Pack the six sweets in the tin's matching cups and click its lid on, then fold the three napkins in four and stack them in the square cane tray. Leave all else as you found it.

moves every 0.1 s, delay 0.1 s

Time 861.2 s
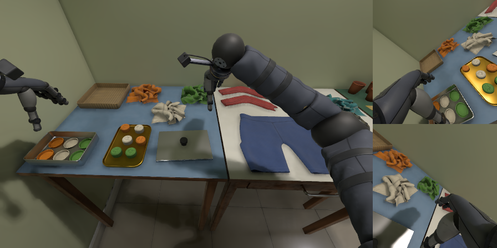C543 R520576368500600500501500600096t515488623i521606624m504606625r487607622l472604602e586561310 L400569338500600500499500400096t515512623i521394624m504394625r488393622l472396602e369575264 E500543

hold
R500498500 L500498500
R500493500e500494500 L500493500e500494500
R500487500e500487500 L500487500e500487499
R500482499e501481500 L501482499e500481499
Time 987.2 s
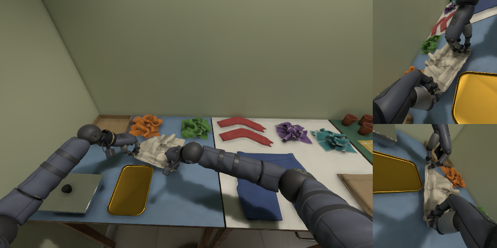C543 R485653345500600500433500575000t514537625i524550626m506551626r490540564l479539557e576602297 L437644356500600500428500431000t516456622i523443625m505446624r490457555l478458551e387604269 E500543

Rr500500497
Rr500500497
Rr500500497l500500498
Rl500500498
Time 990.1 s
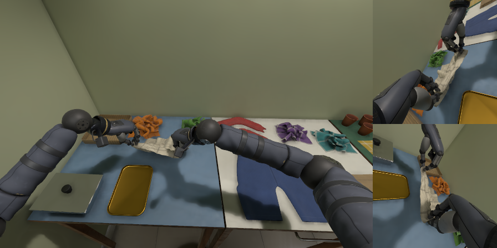C543 R495623345495600506431493572000t514540625i524549625m505550626r490543556l478542551e590589300 L446618351507600507428509431000t516456622i523443625m505446624r490457555l478458551e383599270 E500543

R515482498502500503500i496487494 L513485496
R515482498502500502500 L513484496501500498500
R516482498502500501500 L513485495501500498500
R515482498501500501500i493489495 L513485495502500498500
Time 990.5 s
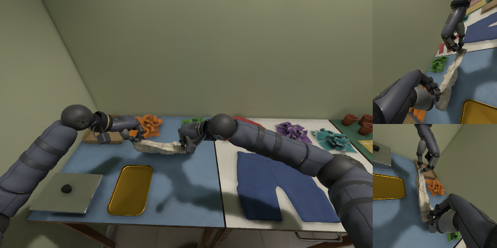C543 R501615345492599509431488572000t514540625i527548625m505550626r490543556l478542551e597585297 L451611349509599509429513431000t516456622i523443625m505446624r490457555l478458551e384598272 E500543

R515483498501500502500 L513485496
R516483498502500502500 L512485496501500499500
R516482499502500502500 L512485496502500498500
R515482498 L513484496502500498500
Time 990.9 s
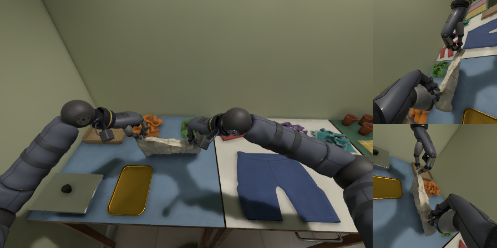C543 R508607344489599511432484571000t514541625i524550625m505550626r490543556l478542551e604582294 L457604347512599511429516431000t516456622i523443625m505446624r490457555l478458551e386598275 E500543

R515482497501500501500 L512485496501500498500
R516483498502500502500 L512485495501500498500
R516483498502500502500 L512484496502500499500
R516483498502500501500 L513484496502500499500
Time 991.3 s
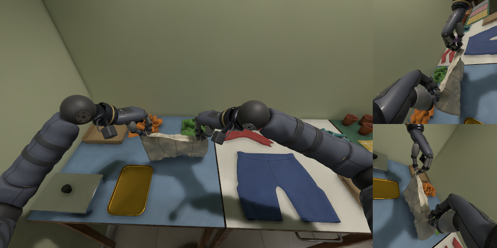C543 R515599343487598514432481571000t514541625i524550626m505550626r490543556l478542551e610578290 L463597346514598514430520432000t516456622i523443625m505447624r490457555l478458551e388597279 E500543

R515482498502500501500 L512485496502500498500
R515482498501500502500 L512485496
R516482498501499502500 L512484496501500499500
R516483498502499501500 L512485496501500498500
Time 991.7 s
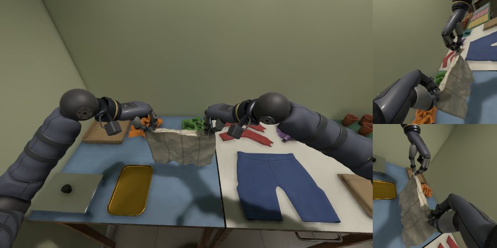C543 R521591342484597516432477570000t514541625i524550626m505550626r490543556l478542551e616574286 L469590344517597516430523432000t516456622i523442625m505447624r490457555l478458551e391596284 E500543

R513485499502500501500 L510488496502500498500
R510489499 L507491497
R507493499500500501500 L504494498
R504496500 L502496499
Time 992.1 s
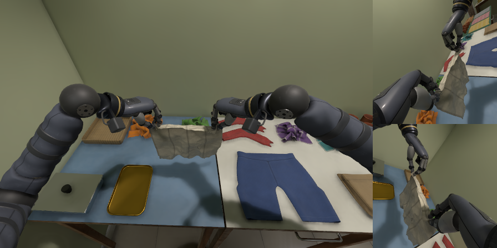C543 R526586342482597518433475570000t514541625i524550626m505550626r490543556l478542551e619572283 L473586343519597518431526433000t516456622i523442625m505447624r490457555l478458551e394595287 E500543

R502498500
hold
hold
hold
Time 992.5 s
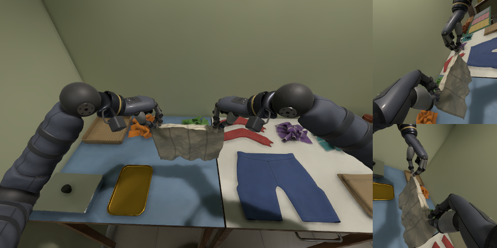C543 R526585341482597518433475569000t514541625i524550626m505550626r490543556l478542551e619571282 L473585342518597518431525433000t516456622i523442625m505447624r490457555l478458551e394595287 E500543

hold
E500503
E499519
E499542
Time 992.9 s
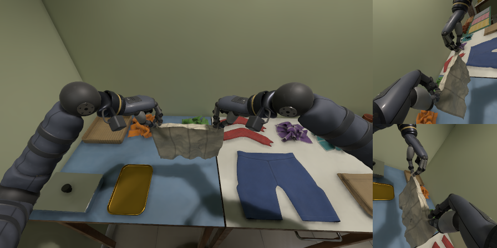C544 R526585342482597518433475569000t514541625i524550626m505550626r490543556l478542551e619571283 L473585343518597518431525433000t516456622i523442625m505447624r490457555l478458551e394595287 E500544

E498556
E498550
hold
hold
